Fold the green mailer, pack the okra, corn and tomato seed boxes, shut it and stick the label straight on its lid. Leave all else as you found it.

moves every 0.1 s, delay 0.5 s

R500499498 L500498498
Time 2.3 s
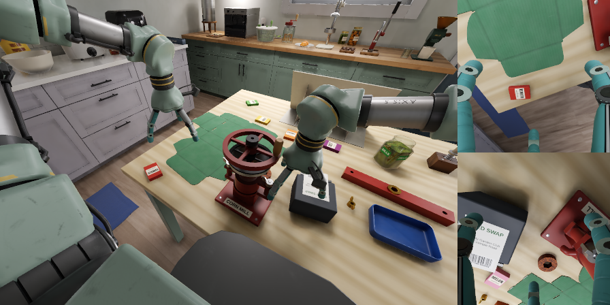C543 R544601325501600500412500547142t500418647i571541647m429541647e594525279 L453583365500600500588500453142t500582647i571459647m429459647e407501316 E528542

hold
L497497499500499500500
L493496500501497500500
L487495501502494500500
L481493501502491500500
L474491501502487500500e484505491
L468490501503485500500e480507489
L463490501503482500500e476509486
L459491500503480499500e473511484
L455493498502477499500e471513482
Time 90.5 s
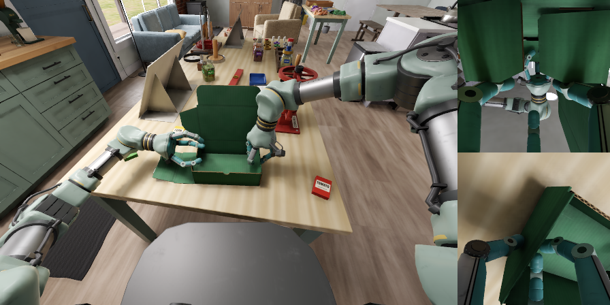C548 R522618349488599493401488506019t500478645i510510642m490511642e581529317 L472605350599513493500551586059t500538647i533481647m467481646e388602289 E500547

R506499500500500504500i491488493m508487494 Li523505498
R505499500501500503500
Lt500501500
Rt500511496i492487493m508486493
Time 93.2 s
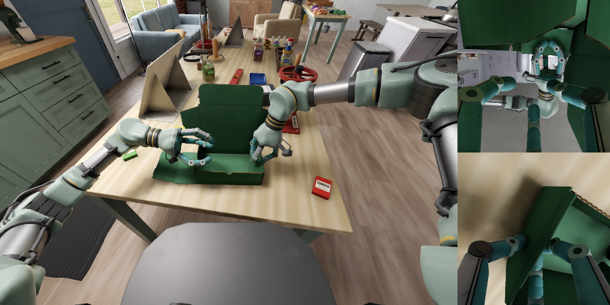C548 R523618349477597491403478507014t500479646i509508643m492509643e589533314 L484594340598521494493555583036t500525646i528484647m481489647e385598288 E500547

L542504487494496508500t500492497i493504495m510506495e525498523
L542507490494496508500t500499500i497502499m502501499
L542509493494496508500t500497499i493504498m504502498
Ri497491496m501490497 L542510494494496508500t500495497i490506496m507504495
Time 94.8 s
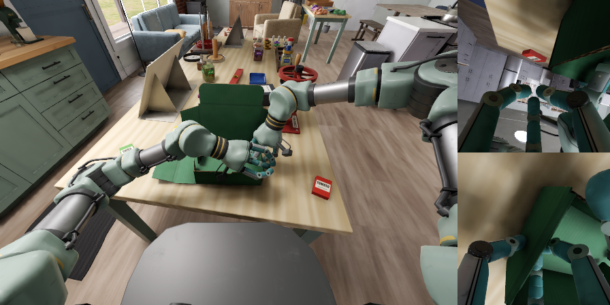C548 R523618349477597491403478507014t500480646i509508643m492509643e588533314 L529601327589546498467566567008t500512646i511494647m490494647e413595308 E500547

R498501499500500491500 L495517500
R498502499499500489500 L495518501
R498502499499501490500 L495522500t500504502
R499501499499500491500 L496525499t500508504
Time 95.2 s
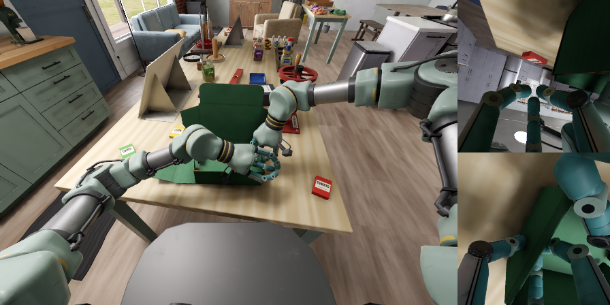C548 R523618349477597491403478507014t500480646i509508643m492509643e588533314 L531604326589546498467566567008t500512646i511494647m490494647e414598308 E500547

R499501499500500493500 L496525498t500513506
R498500500500500494500t500509497i498495498 L497525497t500518508
R498500500500500496500t500509497i497496499m503495498 Lt500522510
L500521496t500525511
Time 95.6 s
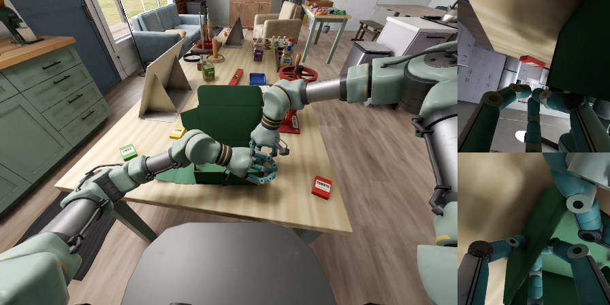C548 R523618349487599490401488507012t500480646i508506643m491507643e582530317 L530607327589545500468565569002t500503642i511494647m490494647e413600307 E500547

R499500500500500499500m504495497 Lt500528511
Rt500508497 Lt500531512
Lt500534512
Lt500537513
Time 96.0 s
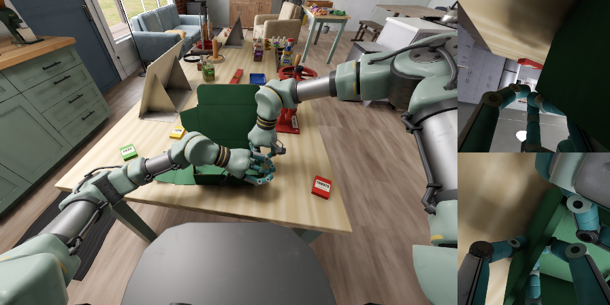C548 R523619350495599490400496507008t500482645i507503642m491504643e577529318 L529609328589545500468564570003t500498639i511493647m489493647e412600306 E500547

L500518496t500541513
R499501500i497497498m505496497 L501507496t500543512
R499503500 L501494497t500543512
L501484498t500541511
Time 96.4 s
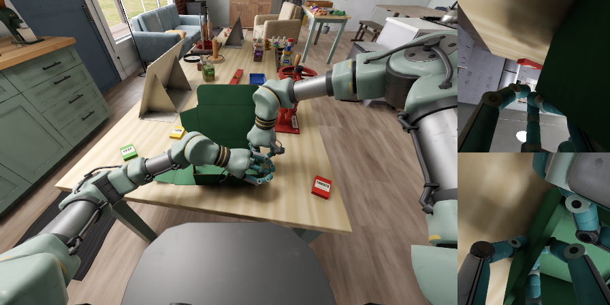C548 R523619350496599490400497507007t500482645i507503642m492504643e576529318 L529609329589545500467564570002t500499640i511493647m489493647e412600306 E500547

R499503499 L500477501
L497476502e498486507
Ri497498497m504497497 L492477501498500499500t500517501i503498500m496498500
L475483504496498504500t500515497i511494500m489494500
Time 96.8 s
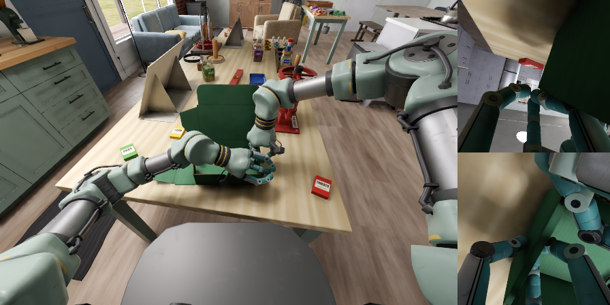C548 R523619350496599490400497507007t500482645i507503642m492504643e576529319 L529607327589546500467564569007t500509645i511494647m489494647e413599308 E500547

L458489508494497509500t500498495i518490500m482490500
L444495513492495513500t500497495i522487500m478487500
L438497515491494515500t500498496i520488500m480488500
L436498516490493515500
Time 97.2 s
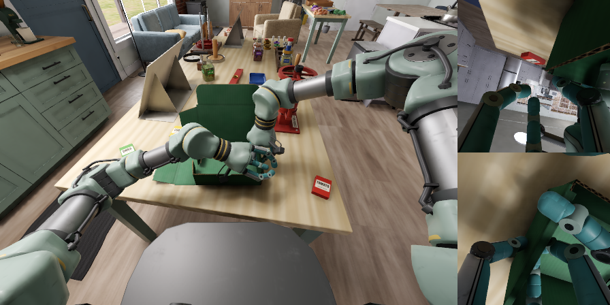C548 R523619349496599490400497507006t500483645i507504642m493504642e576529317 L528601327589546499466566567030t500543653i511494647m489494647e412595308 E500547

L435498516490492516500
L435498515490492516500
Ri496498498m503497498 L435498514491492516500
L435498513491492516500
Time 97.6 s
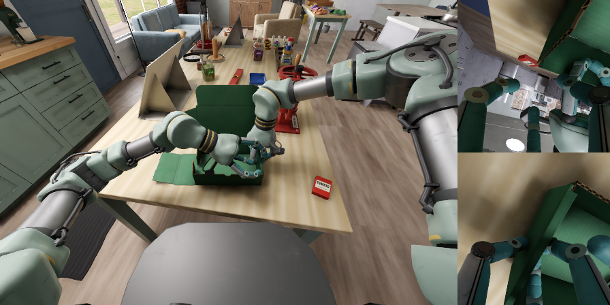C548 R523619349496599490400497508006t500483645i507504642m494505642e576529317 L514599331583556499456566561064t500544648i533481647m467481647e402587308 E500547

L435498512492491516500
L435497511492491517500
L435497511493490517500
L436496510493490517500
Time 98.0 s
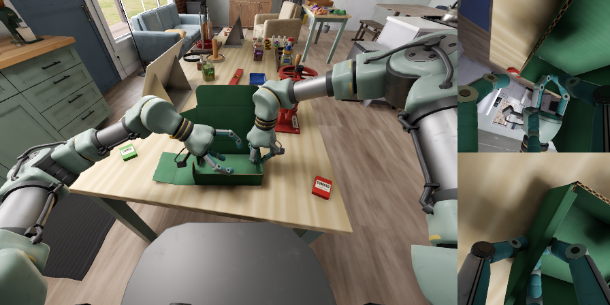C548 R523619349496599490400497508006t500483645i507504642m494505642e577529317 L493599336572569499440563549075t500546647i539477647m461477647e391577304 E500547

L436497510493489517500
Ri496498498m504498498 L436496510494489516500
L435497511494489516500
Rt500508497i495498498 L436499512495489517500
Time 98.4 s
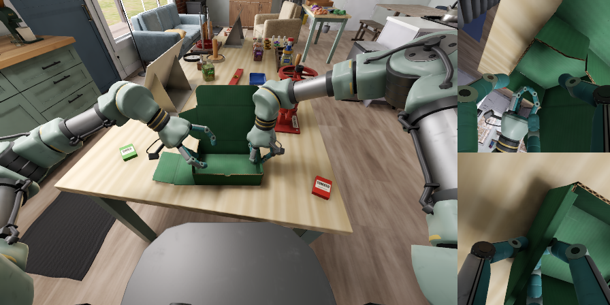C548 R523619349496599490400497508006t500484645i507505642m493505642e577529317 L472599340559580499426555538075t500546647i539477647m461477647e382568300 E500547

L437503513495489517500
L440510515496488517500
Ri494496497m505496498 L443518516496488516500
L450529517498490514500
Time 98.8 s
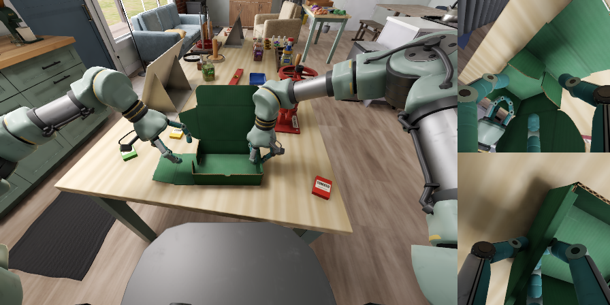C548 R523619349496599490400497508006t500484645i507505642m494506642e577529317 L451599343545589499413544525075t500546647i539477647m461477647e376560295 E500547

L458538516498493510500
Ri496495497m505494497 L472544512
L484545507500498503500
L495540502
